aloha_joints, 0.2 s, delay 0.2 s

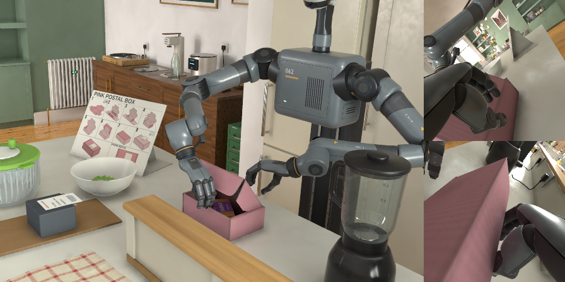R joints 59 41 -65 87 94 -56 -34, 573 -18 1007, -9 -2 -100, 13 99 -3, 45, tips 17 16 123, 26 77 124, 6 77 124, -15 78 121. L joints -3 59 -35 138 66 -28 -28, 388 50 1026, 19 -43 -88, -32 83 -47, 30, tips 17 -23 124, 26 -70 125, 6 -70 125, -15 -72 122. Torso joints 813. Base. Camera 1497 1009 1644, -65 -70 -31, -74 67 4
[-0.060, 1.036, -0.619, 2.402, 1.145, -0.493, -0.486, 0.31, 0.017, -0.023, 0.124, 0.026, -0.070, 0.125, 0.006, -0.070, 0.125, -0.015, -0.072, 0.122, 1.031, 0.715, -1.133, 1.515, 1.646, -0.979, -0.598, 0.47, 0.017, 0.016, 0.123, 0.026, 0.077, 0.124, 0.006, 0.077, 0.124, -0.015, 0.078, 0.121, 0.813, 0.000, 0.000, 0.000]

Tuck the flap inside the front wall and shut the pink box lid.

[0.259, 1.143, -0.576, 2.373, 1.449, -0.802, -0.508, 0.31, 0.017, -0.023, 0.123, 0.026, -0.069, 0.125, 0.006, -0.070, 0.125, -0.015, -0.071, 0.121, 1.029, 0.718, -1.134, 1.522, 1.642, -0.975, -0.596, 0.47, 0.017, 0.016, 0.123, 0.026, 0.077, 0.124, 0.006, 0.078, 0.124, -0.015, 0.078, 0.122, 0.813, 0.000, 0.000, 0.000]
